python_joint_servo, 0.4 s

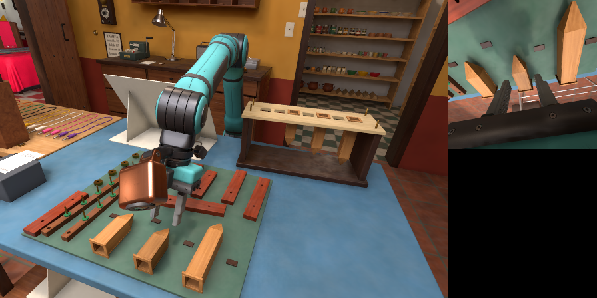R joints 10 26 74 -6 63 11, 961 -174 876, 25 -14 -96, 33 94 -6, 43. Base. Camera 1351 -55 1248, -88 -1 -47, -3 100 4
arm.servo_j([0.167, 0.459, 1.298, -0.113, 1.101, 0.196])
arm.gripper.move(0.043)
base.move(0.000, 0.000, 0.000)

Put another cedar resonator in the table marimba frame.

arm.servo_j([0.200, 0.516, 1.260, -0.029, 1.084, 0.109])
